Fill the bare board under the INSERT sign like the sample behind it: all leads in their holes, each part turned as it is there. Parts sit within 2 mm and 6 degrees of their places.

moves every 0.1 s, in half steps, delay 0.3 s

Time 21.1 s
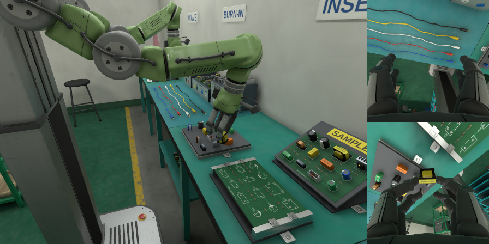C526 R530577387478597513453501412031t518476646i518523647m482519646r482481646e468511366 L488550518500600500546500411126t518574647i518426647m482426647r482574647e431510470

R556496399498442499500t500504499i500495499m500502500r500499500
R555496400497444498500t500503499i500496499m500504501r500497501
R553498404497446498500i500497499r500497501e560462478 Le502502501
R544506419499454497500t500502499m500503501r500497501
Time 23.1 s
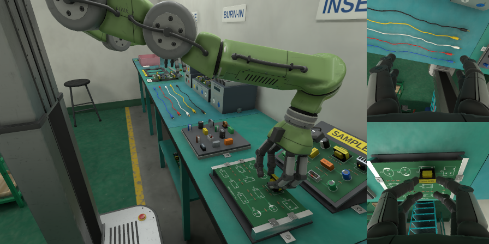C526 R554585346476597493529500404031t518476647i518523647m482520646r482480646e495501357 L488550518499600500546500411126t518574647i518426647m482426647r482574647e431510470

Rt500502499
hold
R497498501m500501500r500499500
hold
Rt500504499i500495499m500498500r500502500
R497498501t500505499i500493498m500496499r500504499
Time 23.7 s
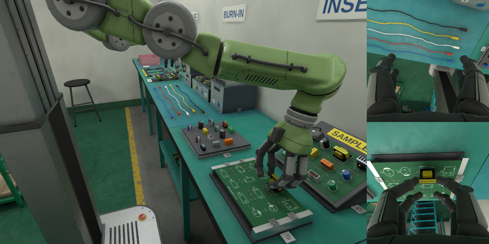C526 R554585346476597493529500404032t518476647i518523647m482520646r482480646e495501357 L488550518499600500546500411126t518574647i518426647m482426647r482574647e431510470

Ri500492498m500495499r500505499
Rt500504499i500494499m500499500r500501500
Rt500503499i500496499m500501500r500499500
Rm500503500r500497500
Rt500502500i500497500m500503501r500497501
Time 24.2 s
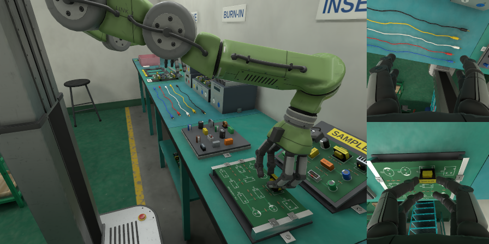C526 R553585346476597493529500404030t518477647i518523647m482517645r482483645e495501357 L488550518499600500546500411126t518574647i518426647m482426647r482574647e431510470

hold
hold
Rt500502499i500497499m500501500r500499500
R499500502501498498500
R499502502t500501499
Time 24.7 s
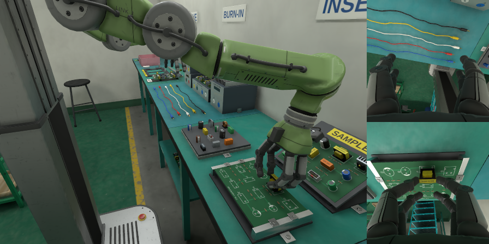C526 R553585346476597493529500404032t518476647i518524647m482520646r482480646e495501357 L488550518499600500546500411126t518574647i518426647m482426647r482574647e431510470

R497502501i500498499
R498502499i500497499
R498504499t500504499i500495498m500497499r500503499
R498506499t500506499i500492498m500495499r500505499
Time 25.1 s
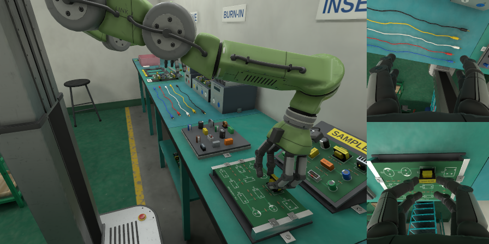C526 R554586347477597493530500405032t518476647i518523647m482521646r482479646e494501357 L488550518499600500546500411126t518574647i518426647m482426647r482574647e431510470

R497506501i500492498m500494499r500506499
Rm500497499r500503499
Rt500504499i500494499m500501500r500499500
Rt500503499i500495499r500497501
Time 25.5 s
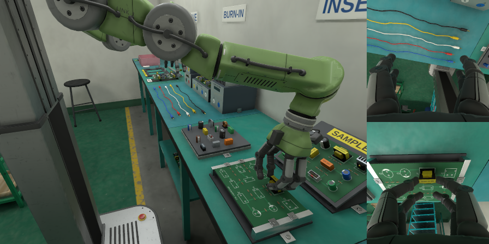C526 R554588347477597493530500405030t518477647i518523647m482517645r482484645e495502357 L488550518499600500546500411126t518574647i518426647m482426647r482574647e431510470

Ri500496499m500503501r500497501
Rt500502499i500497499m500503501r500497501
Rm500503501
Ri500498499r500498500
hold
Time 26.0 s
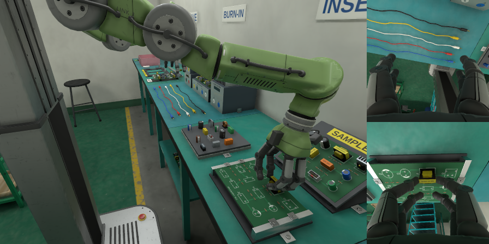C526 R554588347477597493530500405031t518476647i518523647m482518646r482482646e495502357 L488550518499600500546500411126t518574647i518426647m482426647r482574647e431510470

Rt500502500i500498500r500499500
Rt500501500i500499500r500501500
Rt500499500i500500501r500501500
R498500499t500498500i500501500m500501500r500499500
Rt500498500i500502500m500502500r500497500
Rt500497500i500503499m500503500r500496500
Rt500497500i500503500m500506500r500494501
R497498501t500499500m500506500r500494501
hold
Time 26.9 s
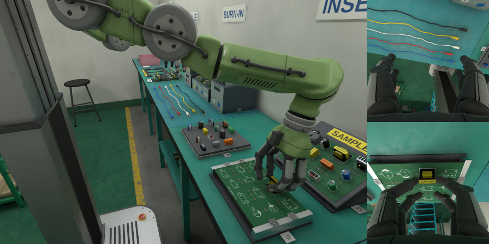C526 R554588347477597493530500405035t518474647i518525647m482521646r482479646e495502357 L488550518499600500546500411126t518574647i518426647m482426647r482574647e431510470

Ri500501500
hold
hold
R498492499
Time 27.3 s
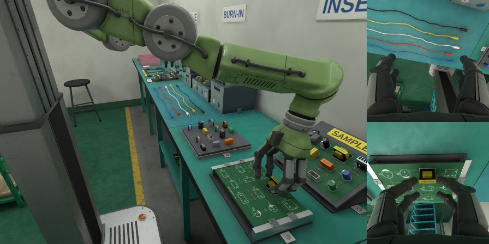C526 R554588347477597493530500405039t518472647i518527647m482527646r482473647e495502357 L488550518499600500546500411126t518574647i518426647m482426647r482574647e431510470

R497486501
R497474505500502500500
R497466512501508498500
R494472536501522494500
R491486565502538489500
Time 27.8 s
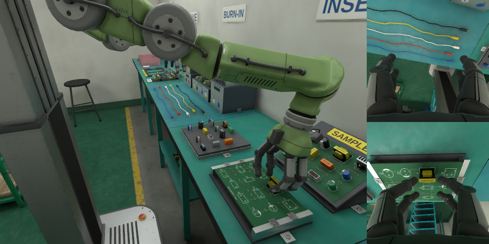C526 R553586347477597493530500405040t518472647i518528647m482528646r482473647e494501357 L488550518499600500546500411126t518574647i518426647m482426647r482574647e431510470

R487494591500552484500
R486500608500562481500
R486502616498566480500
R487502614496568479500
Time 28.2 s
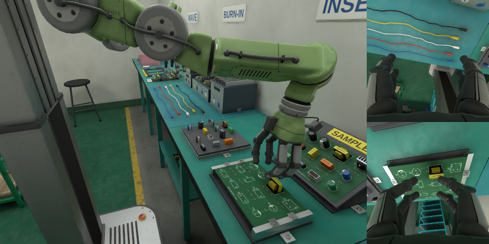C526 R553581357483598498509500400040t518472647i518528647m482528646r482472647e486504361 L488550518499600500546500411126t518574647i518426647m482426647r482574647e431510470

R487502614494568480500
R488502617492568481500
R488504617490568482500
R489502615487568483500
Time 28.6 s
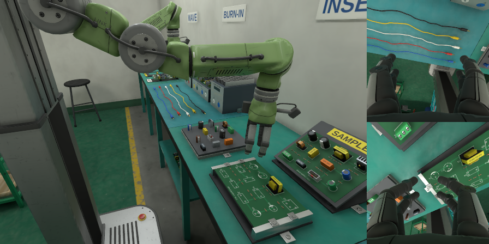C526 R551581379496600501467499406040t518472647i518528647m482528646r482472647e477510367 L487550518499600500546500411126t518574647i518426647m482426647r482574647e431510470

R490504613485568486500
R490506609486564489500
R491510588488552493500
R492512563491538495500
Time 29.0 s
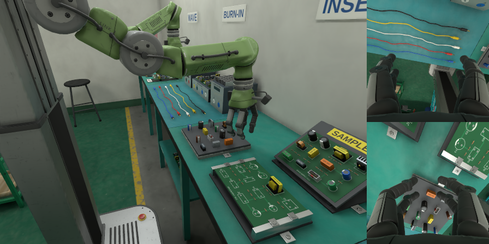C526 R548582407508599489421500438040t518472647i518528647m482528646r482472647e476512380 L488550518499600500546500411126t518574647i518426647m482426647r482574647e432510470

R496510533497520498500
R497506510500508500500
R497504498
hold
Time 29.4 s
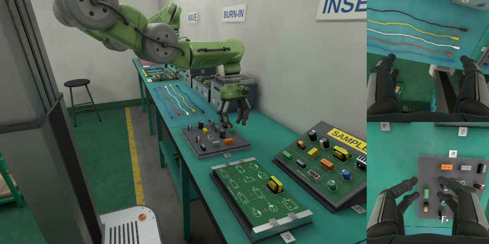C526 R547585424507597477405500469040t518472647i518528647m482528646r482472647e483508392 L488550518499600500546500411126t518574647i518426647m482426647r482574647e431510470

hold
hold
hold
R499498497
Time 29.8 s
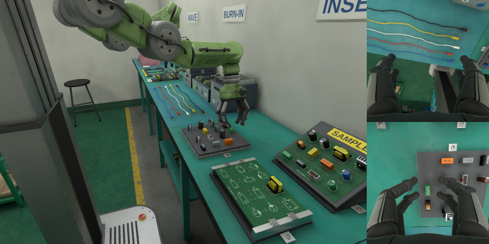C526 R547586425507597477404500471040t518472647i518528647m482528646r482472647e483508393 L487550518500600500546500411126t518574647i518426647m482426647r482574647e431510470

R500498496
hold
hold
hold
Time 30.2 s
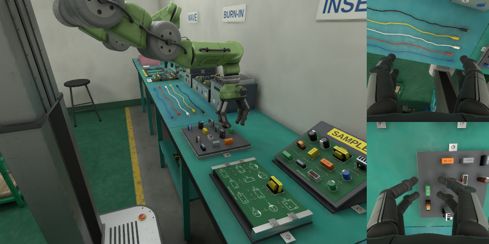C526 R547586425507597477404500470040t518472647i518528647m482528646r482472647e483508392 L488550518499600500546500411126t518574647i518426647m482426647r482574647e431510470

R499498497t500506500i500494500m500495501r500506500
Rt500511500i500489500m500489501r500511500
Rt500507498i500489497m500491498r500510497
Rt500501500i500498500m500498500r500502500
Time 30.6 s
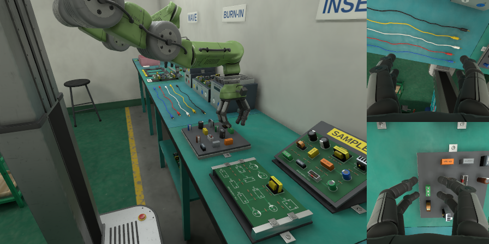C526 R547586425507597477404500470037t518474647i518527647m482527647r482474647e483508392 L487550518500600500546500411126t518574647i518426647m482426647r482574647e431510470

Rt500501500i500499500m500498500r500501500
Rt500511497i500486496m500485495r500514496
Rt500501500i500499500m500498500r500501500
Rt500504499i500494498m500494498r500505498
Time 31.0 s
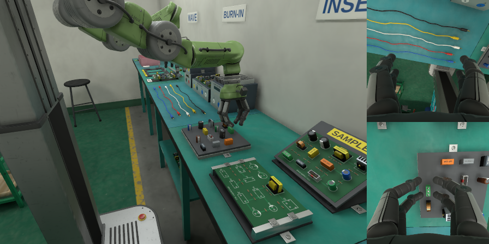C526 R547586425507597477404500470023t518480646i518519646m482520647r482481646e483508392 L488550518499600500546500411126t518574647i518426647m482426647r482574647e431510470

R498500496t500496502i500505502m500506502r500494502
Rr500496502
R499500497i500504502
Rm500502501
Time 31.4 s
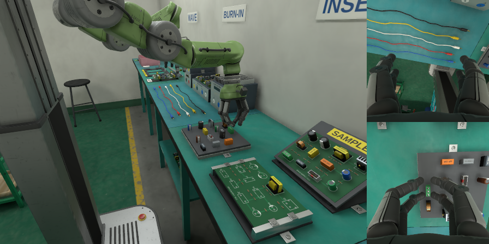C526 R547586425507597477404500470011t518486645i518513645m482512645r482487644e483508392 L488550518499600500546500411126t518574647i518426647m482426647r482574647e431510470

R498500499
R498502499
R499502497
R498502496
R498506496501498498500
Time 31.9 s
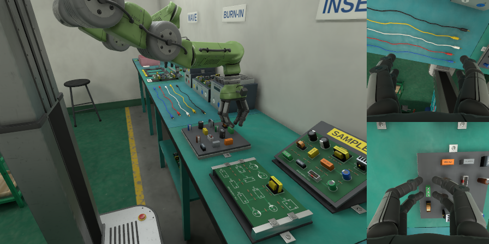C526 R547586424507597477404500471018t518483647i518517647m482517646r482483647e483508392 L488550518499600500546500411126t518574647i518426647m482426647r482574647e431510470

R498512496
R498518499500500500500
R498520499
R498518499
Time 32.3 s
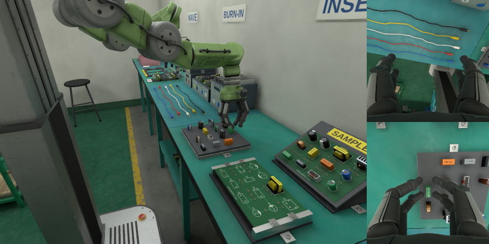C526 R547588424507597477405500470018t518483647i518517647m482517647r482483647e483509392 L488550518499600500546500411126t518574647i518426647m482426647r482574647e431510470

R499512497
hold
hold
hold
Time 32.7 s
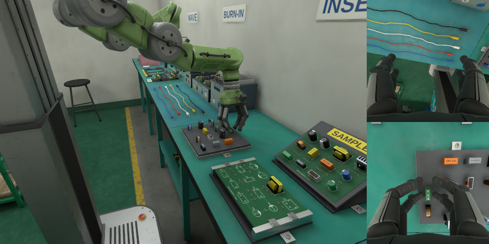C526 R547592424507597477405500470018t518483647i518517647m482517647r482483647e484509393 L488550518499600500546500411126t518574647i518426647m482426647r482574647e431510470

hold
Rt500503500i500497500m500497500r500503500
Rt500505500i500495500m500495500r500505500
Rt500505500m500495500r500505500
Rt500507497i500490496m500490496r500510496
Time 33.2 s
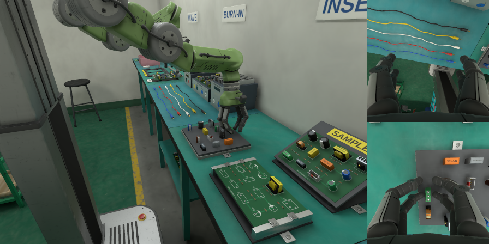C526 R547592424507597477405500470018t518483647i518517647m482517647r482483647e484509393 L487550518500600500546500411126t518574647i518426647m482426647r482574647e431510470

Rt500513494i500481491m500481491r500519491
Rt500499501i500501501m500499500r500501500
Rm500499501
Rr500501501
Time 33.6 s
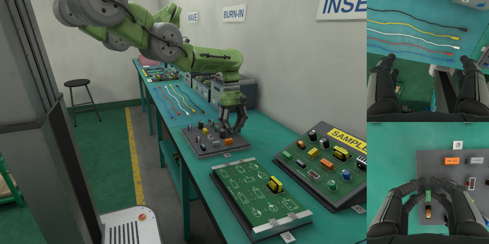C526 R547592424507597477405500470001t518491645i518508645m482512646r482488646e484509393 L488550518499600500546500411126t518574647i518426647m482426647r482574647e431510470

hold
hold
R498494499m500497499r500503499
R498486499
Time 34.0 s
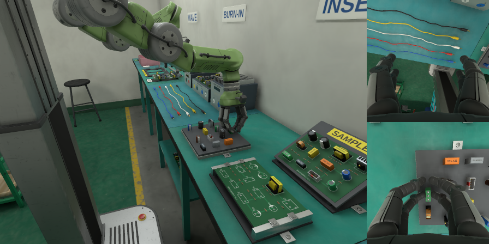C526 R547592424507597477405500470007t518489647i518511647m482513647r482487647e484509393 L487550518499600500546500411126t518574647i518426647m482426647r482574647e431510470

R499468497
R498452496500502500500m500496499r500504499
R495448492500508500500
R495454485500520500500r500504499
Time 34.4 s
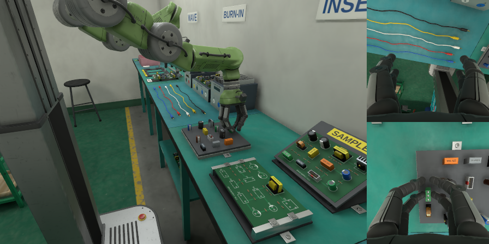C526 R547589424507597477405500470007t518488647i518511647m482513647r482487647e483509392 L488550518499600500546500411126t518574647i518426647m482426647r482574647e431510470

R490470473500540500500m500496498r500504498
R488486462499556502500
R486494457499566502500m500495498r500505498
R484496453500570500500r500505498
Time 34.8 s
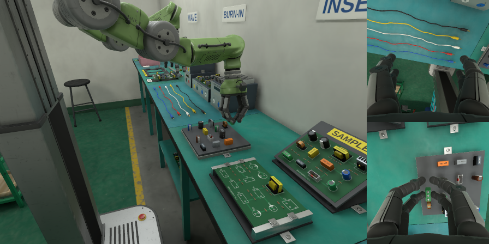C526 R546580421504597477401501486007t518488647i518511647m482513647r482487647e482508390 L487550518500600500546500411126t518574647i518426647m482426647r482574647e431510470

R482498452500572500500
R482496452500574500500
R482496452499572502500r500505498
R482498452499572502500
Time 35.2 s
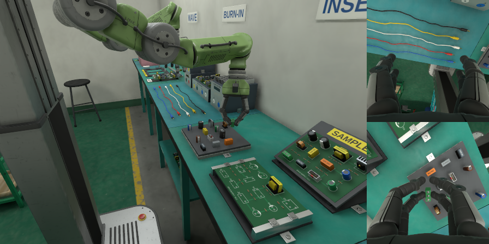C526 R543579412492597478407500537007t518488647i518511647m482513647r482488647e482510385 L488550518499600500546500411126t518574647i518426647m482426647r482574647e431510470

R482498452499572502500m500494498
R482498452500572500500r500506498
R482498452500572500500
R482496452499572502500
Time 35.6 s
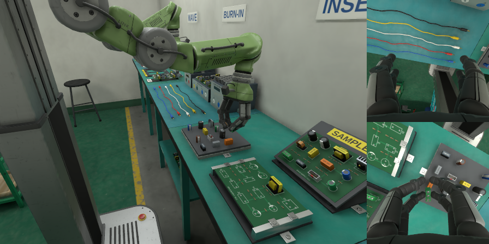C526 R539578402481597486440500580007t518488647i518511647m482513647r482488647e481512378 L487550518500600500546500411126t518574647i518426647m482426647r482574647e431510470

R482496452499572502500
R482498452500572500500
R481498451500572500500m500493498r500506498
R480498453499572502500m500493497r500507497
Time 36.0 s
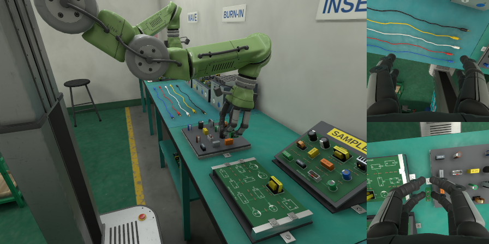C526 R535578392476597498490500600007t518488647i518511647m482512647r482488647e476516371 L488550518499600500546500411126t518574647i518426647m482426647r482574647e431510470

R480498453499572502500
R480498453500572500500
R481496454500572500500
R481496454497570501500
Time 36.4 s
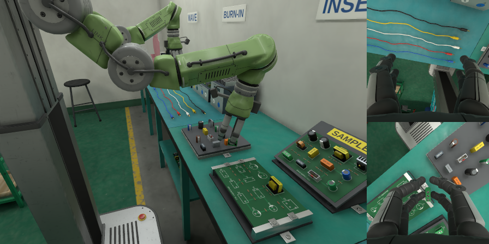C526 R532578382478597511544500590007t518488647i518511647m482512647r482488647e469520365 L488550518499600500546500411126t518574647i518426647m482426647r482574647e432510470

R481500454497568501500
R481504458500566500500
R485514467500552500500m500492498
R490526478500532500500
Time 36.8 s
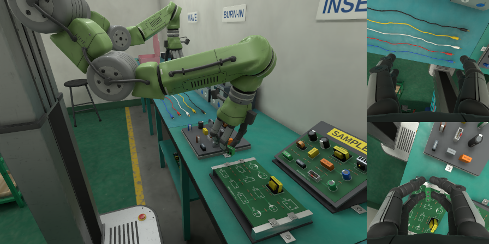C526 R528577374485597519580500560007t518488647i518511647m482512647r482488647e462523362 L488550518499600500546500411126t518574647i518426647m482426647r482574647e432510470

R495536490500516500500m500492497r500508497
R498538496
R498526499
R498514499
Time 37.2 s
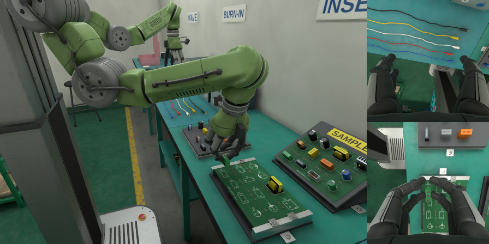C526 R526583367492597524595500530007t518488647i518511647m482512647r482488647e454526361 L487550518500600500546500411126t518574647i518426647m482426647r482574647e432510470

hold
hold
hold
hold
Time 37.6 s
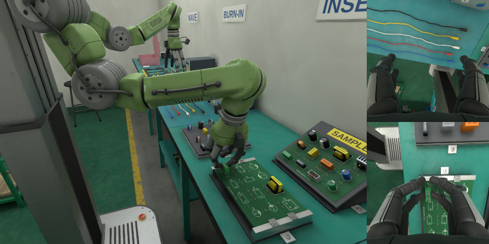C526 R526587367493597523595500530007t518488647i518511647m482512647r482488647e454527361 L488550518499600500546500411126t518574647i518426647m482426647r482574647e432510470

Rr500509497
hold
Rm500492497
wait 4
R497500501m500491496
hold
R497500501r500510497
hold
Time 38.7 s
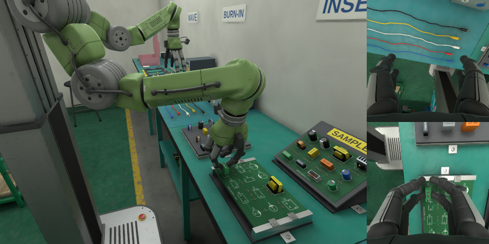C526 R526587367493597523595500530007t518488647i518511647m482512647r482488647e454527361 L488550518499600500546500411126t518574647i518426647m482426647r482574647e432510470

hold
Rr500510496
hold
hold
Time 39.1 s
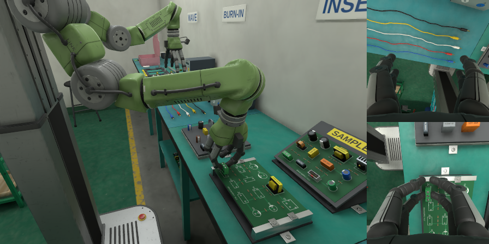C526 R526587368493597523595500530007t518488647i518511647m482512647r482488647e454527361 L488550518499600500546500411126t518574647i518426647m482426647r482574647e432510470

hold
hold
R500500500
R501502498500498500500m500490496r500510495
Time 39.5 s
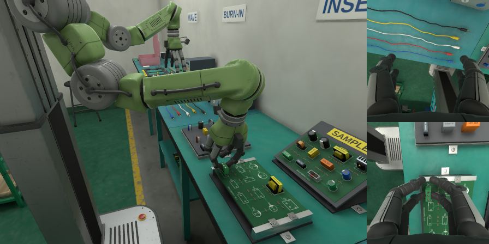C526 R526587368493597523595500530007t518488647i518511647m482512647r482488647e454527361 L488550518499600500546500411126t518574647i518426647m482426647r482574647e432510470

R501504498
R498504499
R498504499
R498506499
R500506500m500489496
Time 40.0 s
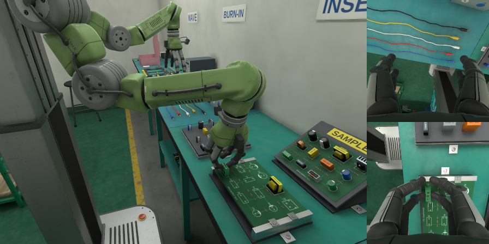C526 R526588368492597523595500531007t518488647i518511647m482512647r482488646e454527361 L488550518499600500546500411126t518574647i518426647m482426647r482574647e432510470

R500506500
Rr500510496
hold
R498500499
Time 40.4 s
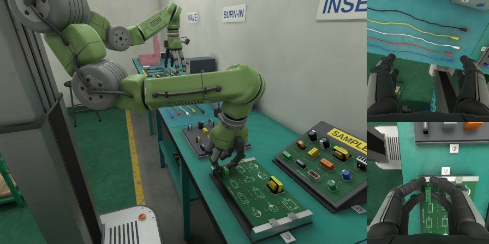C526 R526589368492597523595500531007t518488647i518511647m482512647r482488646e454527361 L488550518499600500546500411126t518574647i518426647m482426647r482574647e432510470

hold
hold
Rt500495500i500506500m500495497r500505497
Rm500496497r500504497
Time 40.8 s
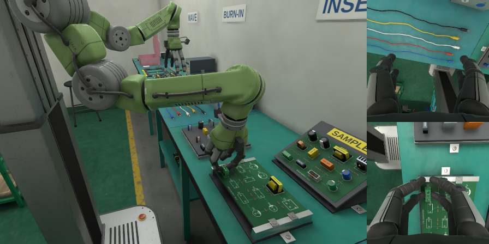C526 R526589368492597523595500531007t518488647i518511647m482512647r482488646e454527361 L488550518499600500546500411126t518574647i518426647m482426647r482574647e432510470

Rm500497497r500503497
Rm500498498r500502498
Rm500499499
Rm500499499r500501499
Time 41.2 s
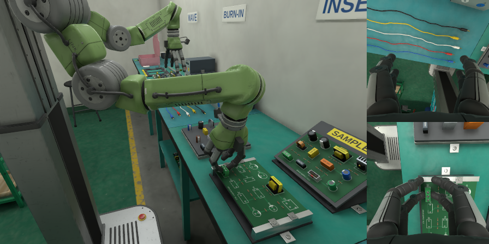C526 R526590368492597523595500531016t518484647i518516647m482512646r482487645e454527361 L488550518499600500546500411126t518574647i518426647m482426647r482574647e432510470

Rm500500499r500501500
Rm500501500r500499501
hold
Rm500501501r500499501
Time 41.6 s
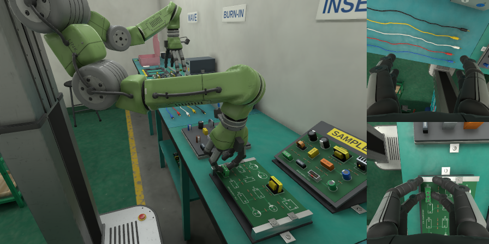C526 R526590368492597523595500531018t518484647i518517647m482513645r482487645e454527361 L488550518499600500546500411126t518574647i518426647m482426647r482574647e432510470

Rm500502502r500498501
Rm500503502r500498501
Rm500502501
hold
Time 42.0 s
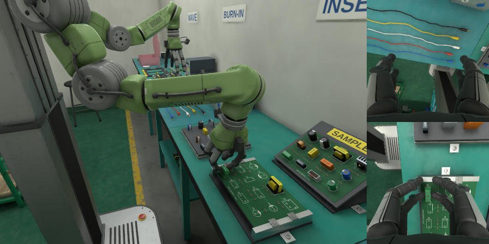C526 R526590368492597523595500531018t518484647i518517647m482515646r482485646e454527361 L488550518499600500546500411126t518574647i518426647m482426647r482574647e432510470

Rr500499500
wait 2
R498494499
R497486501
R497472501
R497462505
R491466523
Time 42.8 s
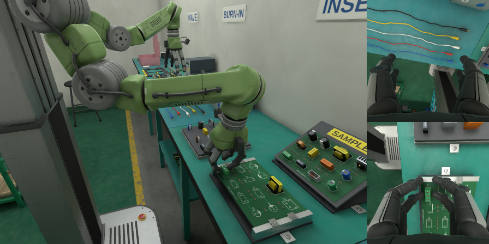C526 R526589368492597523595500531018t518483647i518517647m482517647r482483647e454527361 L488550518499600500546500411126t518574647i518426647m482426647r482574647e432510470

R482476545
R474490573
R467502594
R463506604500502500500
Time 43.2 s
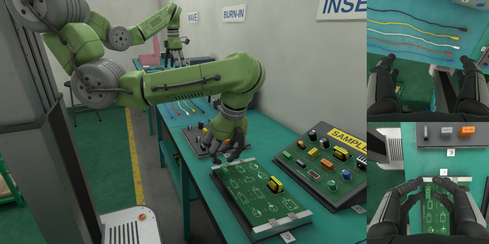C526 R526583370493597523595500531018t518483647i518517647m482517647r482483647e453527361 L488550518499600500546500411126t518574647i518426647m482426647r482574647e432510470

R464508602
R472514581
R479518558
R489514531
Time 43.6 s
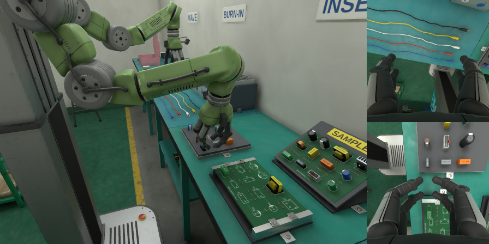C526 R518582391493597522595500530018t518483647i518517647m482517647r482483647e447528362 L488550518499600500546500411126t518574647i518426647m482426647r482574647e432510470

R497508510
hold
hold
hold
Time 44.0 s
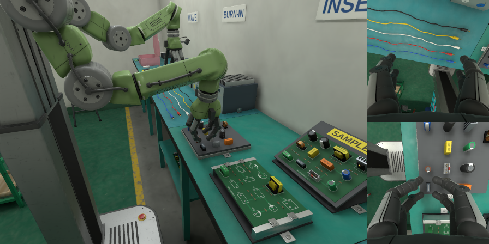C526 R515585402493597522595500530018t518483647i518517647m482517647r482483647e447528362 L488550518499600500546500411126t518574647i518426647m482426647r482574647e432510470

Rt500501500i500499500m500499500r500501500
R498500499
hold
R498500499i500499500
R498502499
R498506499
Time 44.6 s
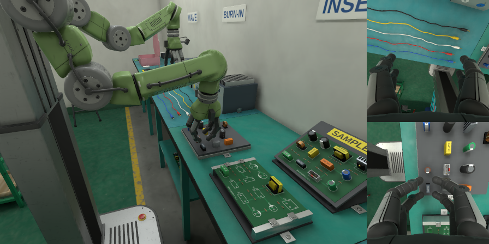C526 R515586402493597523595500530016t518484647i518516647m482516647r482484647e446528362 L488550518499600500546500411126t518574647i518426647m482426647r482574647e432510470

R500512500
R500520500
R498526499
R498528499
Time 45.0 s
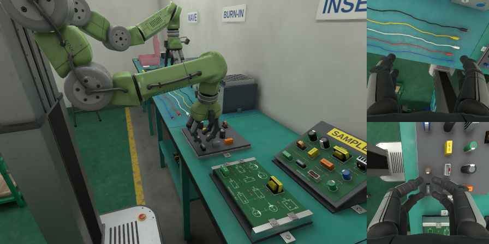C526 R515588402492597523595500530015t518484647i518516647m482516647r482484647e447528362 L488550518499600500546500411126t518574647i518426647m482426647r482574647e432510470

R498522499
R498512499
R498506499
hold
